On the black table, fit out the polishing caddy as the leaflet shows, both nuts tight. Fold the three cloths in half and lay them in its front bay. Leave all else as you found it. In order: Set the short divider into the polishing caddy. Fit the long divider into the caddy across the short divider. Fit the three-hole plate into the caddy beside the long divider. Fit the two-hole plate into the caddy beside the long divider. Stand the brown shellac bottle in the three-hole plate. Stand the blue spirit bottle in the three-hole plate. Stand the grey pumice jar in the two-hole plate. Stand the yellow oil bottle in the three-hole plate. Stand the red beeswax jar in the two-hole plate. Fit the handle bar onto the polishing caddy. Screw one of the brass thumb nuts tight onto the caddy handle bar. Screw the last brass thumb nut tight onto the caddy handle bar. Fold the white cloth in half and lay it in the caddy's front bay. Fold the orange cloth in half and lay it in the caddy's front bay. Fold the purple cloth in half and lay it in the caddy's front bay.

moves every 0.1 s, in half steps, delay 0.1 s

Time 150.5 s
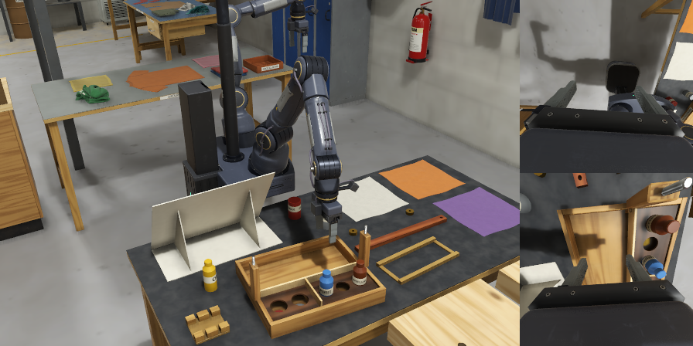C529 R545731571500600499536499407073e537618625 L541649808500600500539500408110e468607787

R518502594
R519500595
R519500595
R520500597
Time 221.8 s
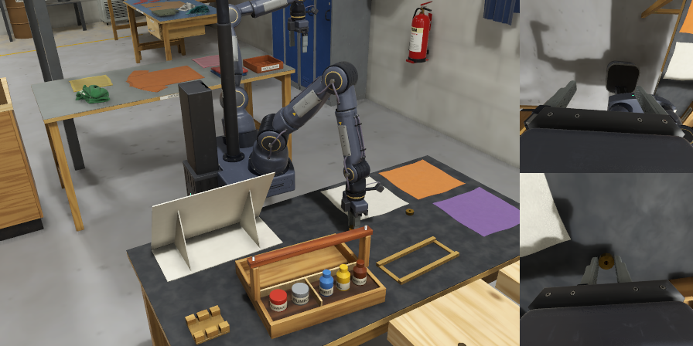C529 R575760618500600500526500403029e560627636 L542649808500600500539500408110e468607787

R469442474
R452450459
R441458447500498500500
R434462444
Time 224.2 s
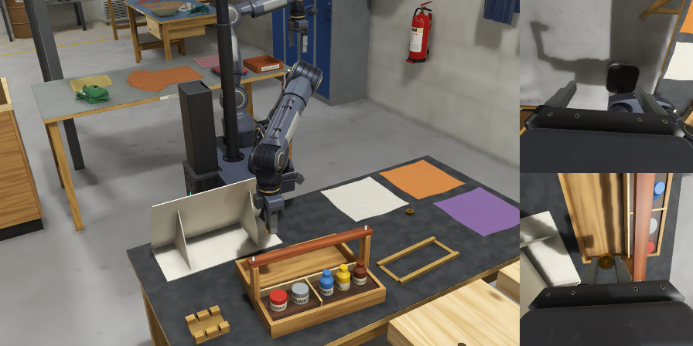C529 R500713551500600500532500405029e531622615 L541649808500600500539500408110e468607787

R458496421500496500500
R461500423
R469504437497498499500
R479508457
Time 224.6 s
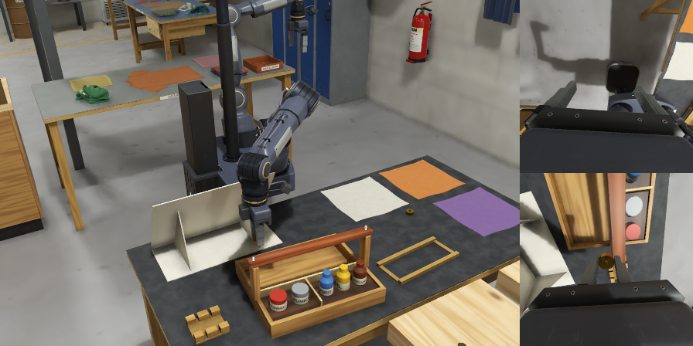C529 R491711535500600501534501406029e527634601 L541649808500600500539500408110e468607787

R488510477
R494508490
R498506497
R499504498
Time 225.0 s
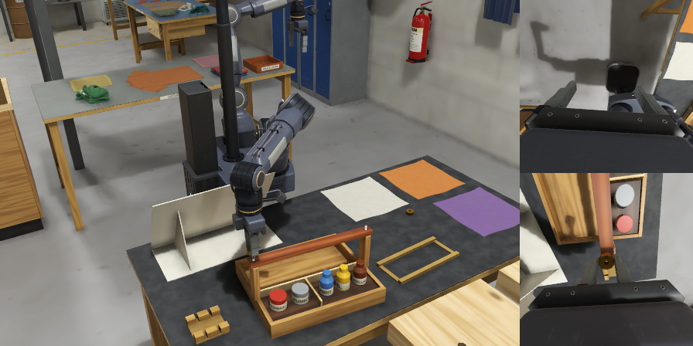C529 R488714528500600500534500406029e524640597 L541649808500600500539500408110e468607787

hold
hold
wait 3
R501500502
R501502502
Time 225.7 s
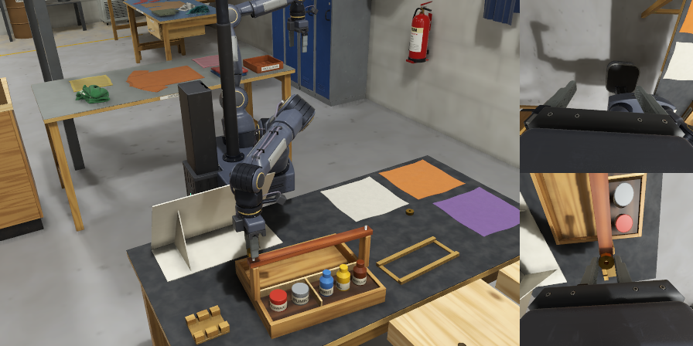C529 R488714528500600500534500406029e524641596 L541649808500600500539500408110e468607787

R503504501
R501504502
R499504503
R499504503
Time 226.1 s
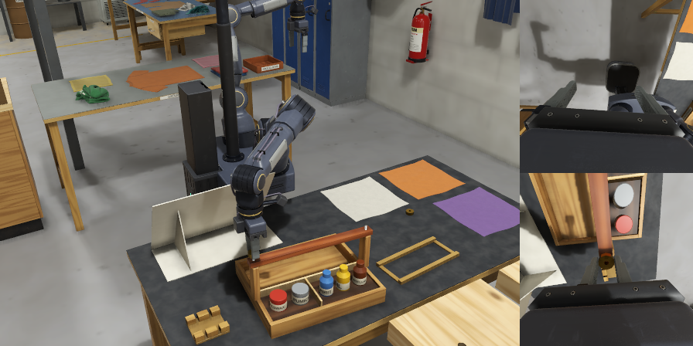C529 R489716528500600500534500406029e524641596 L541649808500600500539500408110e468607787

R498504501
hold
R498502501
R498502501
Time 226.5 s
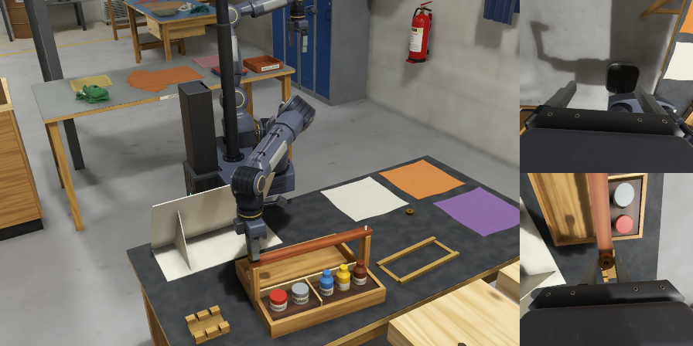C529 R489717528500600500534500406029e524641596 L541649808500600500539500408110e468607787

hold
R499500503
R499502503
hold
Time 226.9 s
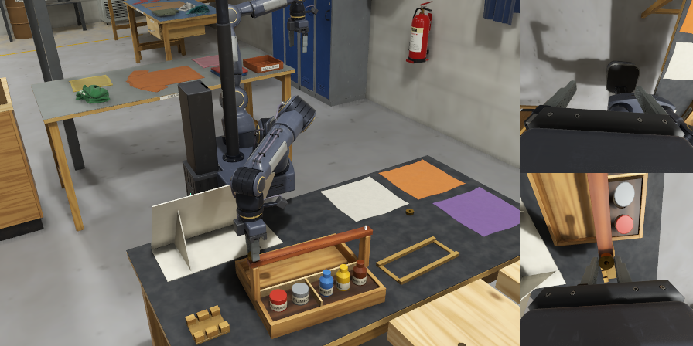C529 R489717528500600500534499406029e524641596 L541649808500600500539500408110e468607787

R498502501
hold
R499502503
R498498501
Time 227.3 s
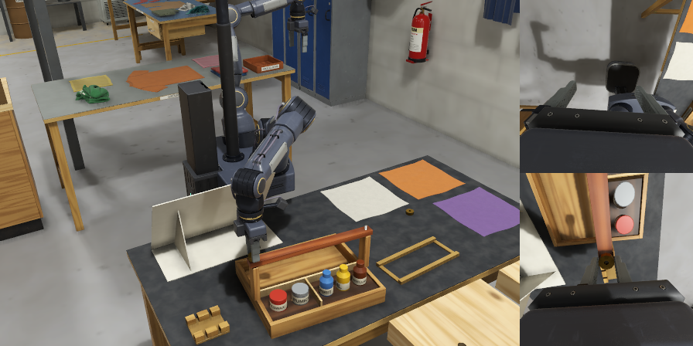C529 R489718528500600500534500406029e524642596 L541649808500600500539500408110e468607787

hold
hold
hold
hold
R499498503
R499498503500500500506
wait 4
R498498501
hold
hold
R498498501500506500500
R498498501500518500500
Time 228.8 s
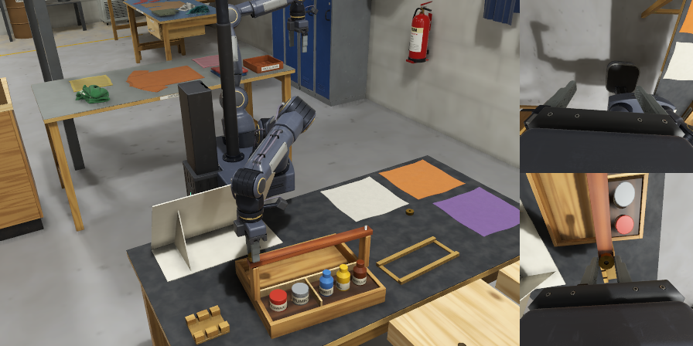C529 R489718528500600500534500406029e524642595 L541649808500600500539500408110e468607787

R498498501500528500500
R498498501500530500500
R498498501500532500500
R498498501500532500500
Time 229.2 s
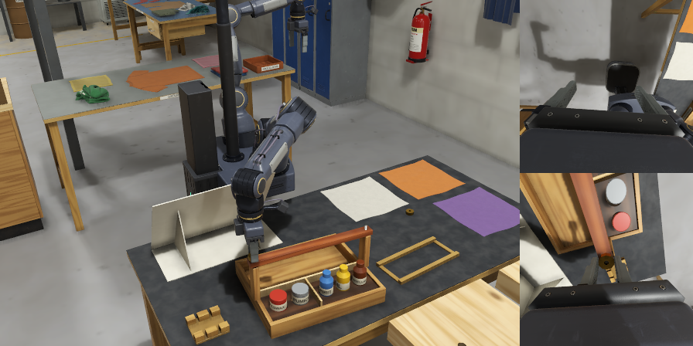C529 R489718528500600500512500401029e525642595 L541649808500600500539500408110e468607787

R498498501500532500500
R498498501500532500500
R498498501500532500500
R498498501500532500500
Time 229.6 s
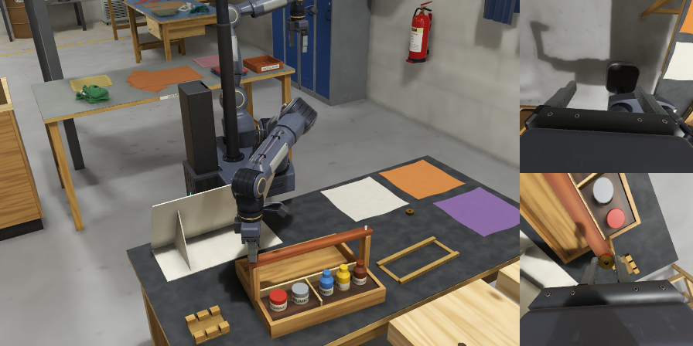C529 R489718528500600500489500401029e525643595 L541649808500600500539500408110e468607787

R498498501500532500500
R498498501500532500500
R498498501500532500500
R498498501500530500500
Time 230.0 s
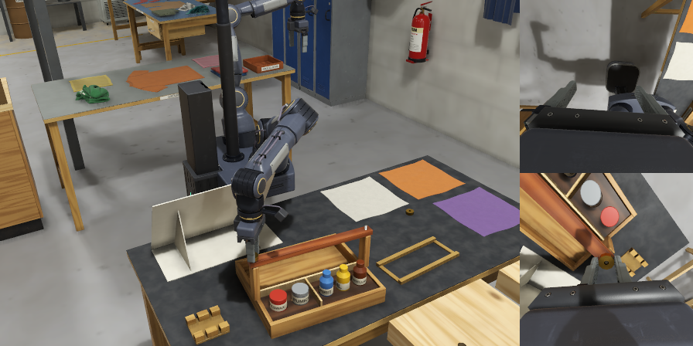C529 R489718528500600500466500406029e526643595 L541649808500600500539500408110e468607787

R498498501500532500500
R497498502500532500500
R497498502500530500500
R498498501500532500500
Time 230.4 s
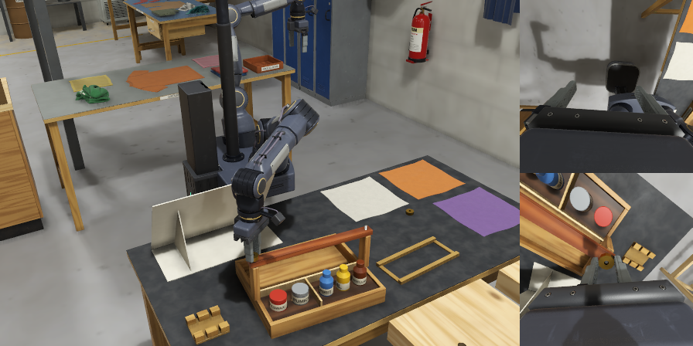C529 R489718528500600500448500415029e526644595 L541649808500600500539500408110e468607787

R499498503500526500500
R499498503500514500500
hold
hold
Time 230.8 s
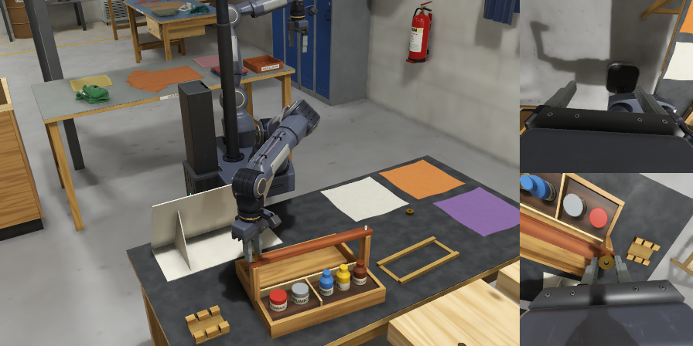C529 R489718528500600500436500423029e527644595 L541649808500600500539500408110e468607787

R497498502500502500500
R497498502500528500500
R498498501500560500500
R498498501500578500500
R499498503500582500500
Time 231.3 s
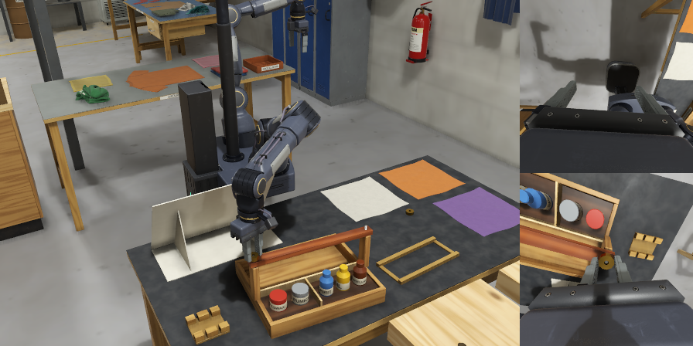C529 R489718528500600500422500438029e527645594 L541649808500600500539500408110e468607787

R498498501499582498500
R499498503499582498500
R499498503500582500500
R499498503502582499500
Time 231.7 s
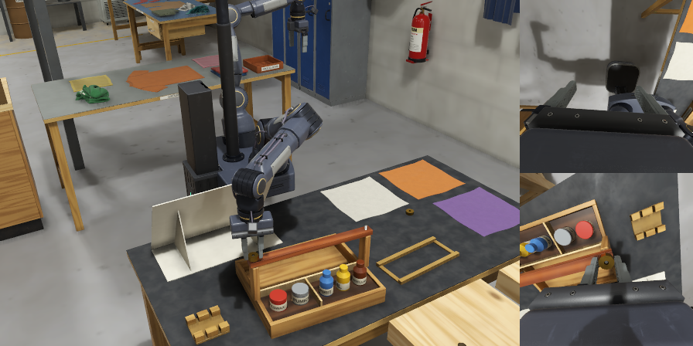C529 R489718528500600499400500492029e529646594 L541649808500600500539500408110e468607787

R498498504501580497500
R498498504500580500500
R497498502500580500500
R498498501500580500500
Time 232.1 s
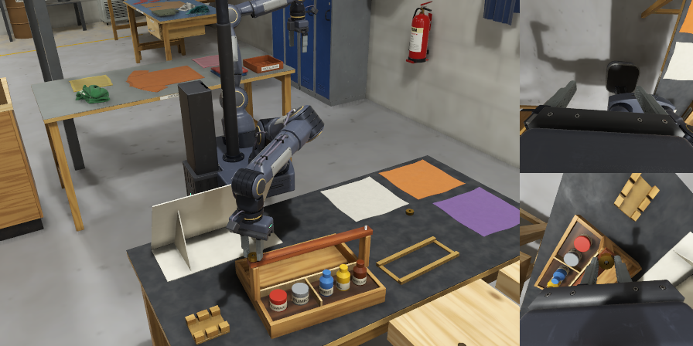C529 R489718528500600500413500549029e530648593 L541649808500600500539500408110e468607787

R498498501500582500500
R499498503500580500500
R499498503500580500500
R499498503500580500500
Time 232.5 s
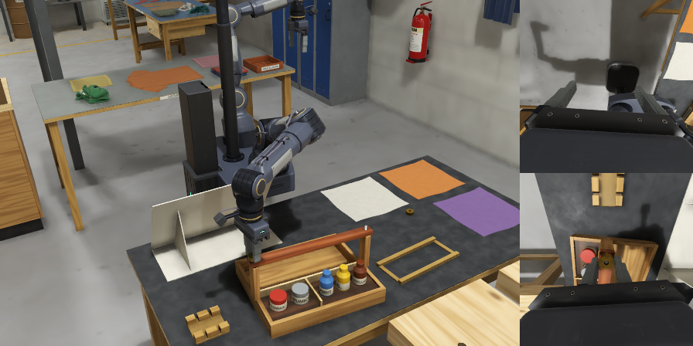C529 R489718528500600500454500589029e531650593 L541649808500600500539500408110e468607787

R499498503500580500500
R499498503500580500500
R499498503500582500500
R499498503500582500500
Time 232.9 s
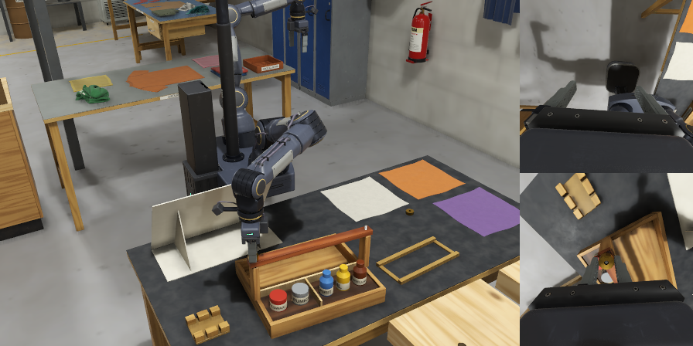C529 R489718528500600500518500598029e532652592 L541649808500600500539500408110e468607787

R499498503500582500500
R499498503500582500500
R499498503500580500500
R499498503500580500500
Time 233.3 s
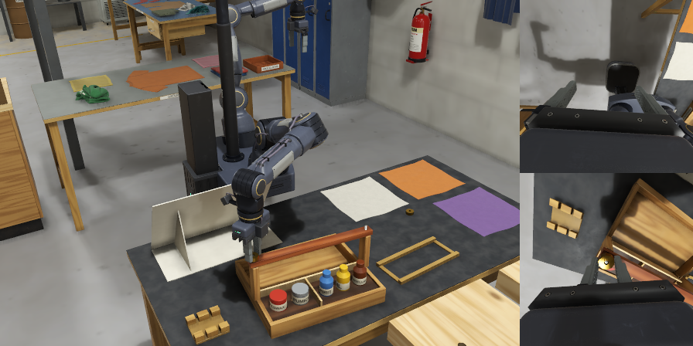C529 R489718528500600500570500571029e533653592 L541649808500600500539500408110e468607787

R499498503500582500500
R499498503500582500500
R499498503500582500500
R499498503500580500500
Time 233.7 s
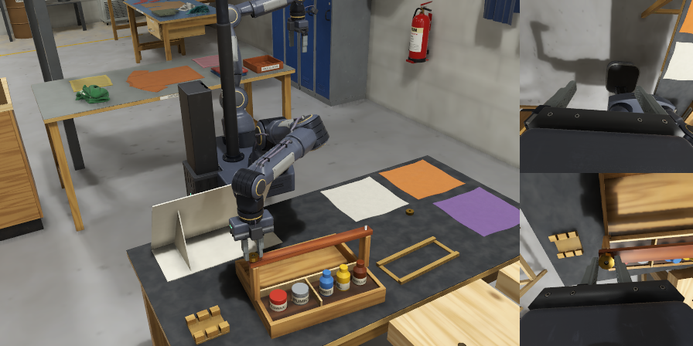C529 R489718528500600500598500520029e534655591 L541649808500600500539500408110e468607787

R499498503500564500500
R499498503500536500500
hold
hold
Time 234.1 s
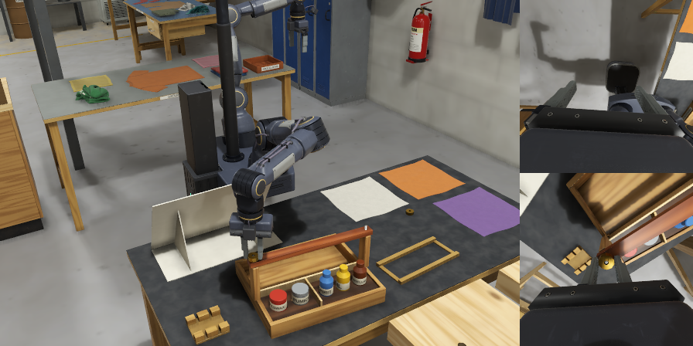C529 R489718528500600500599500484029e534656591 L541649808500600500539500408110e468607787

R499498503500500500516
hold
hold
hold
R498498501
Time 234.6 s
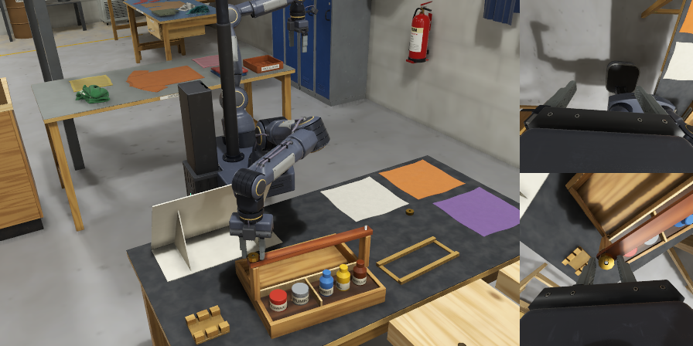C529 R489718528500600500599500483045e534656591 L541649808500600500539500408110e468607787

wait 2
R498498501500494500500
R498498501500456500500
R498498501500408500500
R498498501500382500500
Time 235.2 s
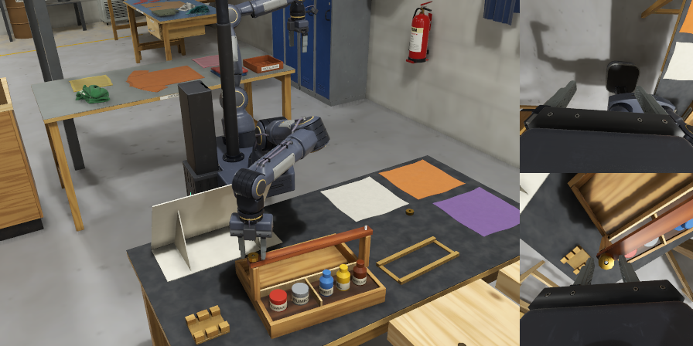C529 R489718528500600500600500495045e534655591 L541649808500600500539500408110e468607787

R498498501500378500500
R498498501500376500500
R499498503500374500500
R499498503500376500500
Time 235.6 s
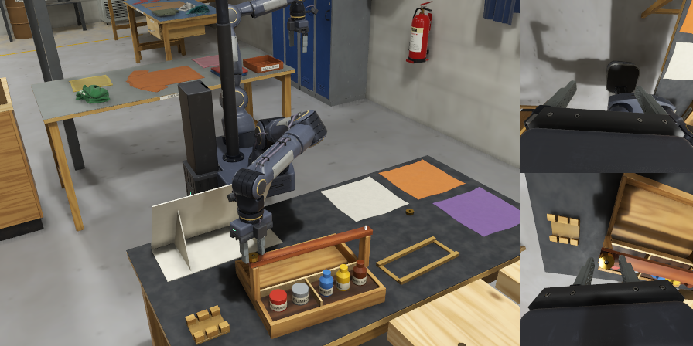C529 R489718528500600500568500573045e532651592 L541649808500600500539500408110e468607787

R498498501500374500500
R497498502500376500500
R497498502500378500500
R499498503500378500500
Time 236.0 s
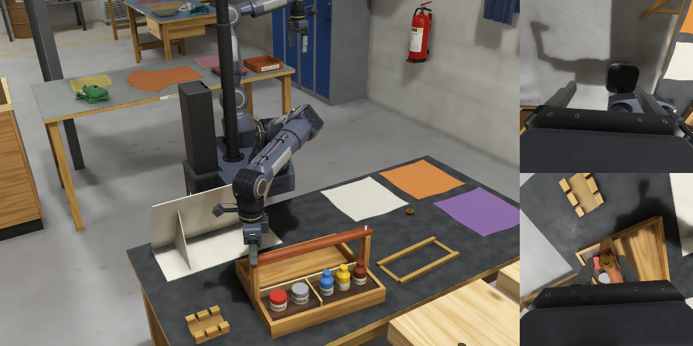C529 R489718528500600500485500599045e529647594 L541649808500600500539500408110e468607787

R501498502500376500500
R501498502500374500500
R498498501500380500500
R497498502500422500500
